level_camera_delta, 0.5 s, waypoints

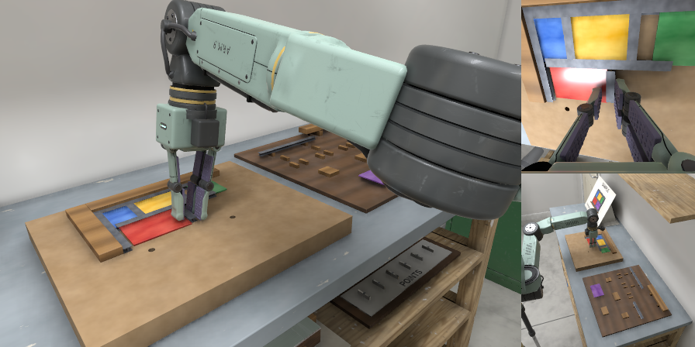R -117 259 504, -13 98 -11, 77 17 62, 18. Base. Camera 313, -1 39 92, 100 3 0

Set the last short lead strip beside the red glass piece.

R488500490500500500500 B500500500
